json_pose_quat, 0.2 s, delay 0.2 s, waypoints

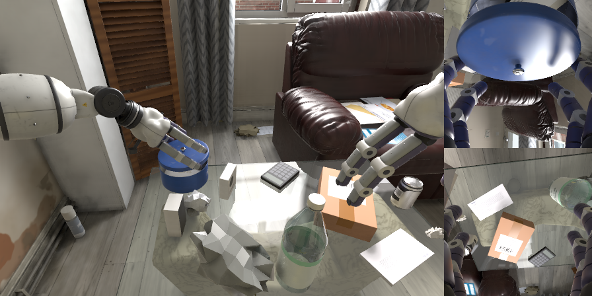R 631 -342 736, 0 0 -100, -8 100 0, 202, tips 29 -117 235, 29 116 235, -29 116 235, -29 -116 235. L 980 219 577, 46 -53 -72, 75 66 -1, 195, tips 29 111 235, 29 -110 235, -29 -79 241, -29 78 241. Camera 231 8 1083, 82 8 -56, 9 -100 0
{"right": {"position": [0.631, -0.342, 0.736], "rotation": [0.001, -0.040, 0.999, 0.001], "gripper": 0.202, "thumb": [0.029, -0.117, 0.235], "index": [0.029, 0.116, 0.235], "middle": [-0.029, 0.116, 0.235], "ring": [-0.029, -0.116, 0.235]}, "left": {"position": [0.980, 0.219, 0.577], "rotation": [0.342, 0.382, 0.844, -0.158], "gripper": 0.195, "thumb": [0.029, 0.111, 0.235], "index": [0.029, -0.110, 0.235], "middle": [-0.029, -0.079, 0.241], "ring": [-0.029, 0.078, 0.241]}}

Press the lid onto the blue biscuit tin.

{"right": {"position": [0.630, -0.342, 0.736], "rotation": [0.000, -0.040, 0.999, 0.000]}, "left": {"position": [0.981, 0.226, 0.568], "rotation": [0.341, 0.383, 0.844, -0.155], "gripper": 0.181, "thumb": [0.029, 0.090, 0.239], "index": [0.029, -0.079, 0.240]}}
